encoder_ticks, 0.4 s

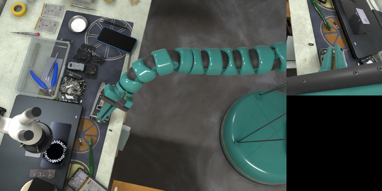R joints -33 30 8 4 32 -21 95, 871 254 791, 49 65 -58, 81 -9 58, 6. Torso joints 356. Camera 670 532 1913, 6 -33 -94, -98 -20 1
1670,2391,2138,2095,2411,1812,3133,6,356

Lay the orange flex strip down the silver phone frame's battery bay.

1683,2395,2129,2084,2415,1824,3115,4,356
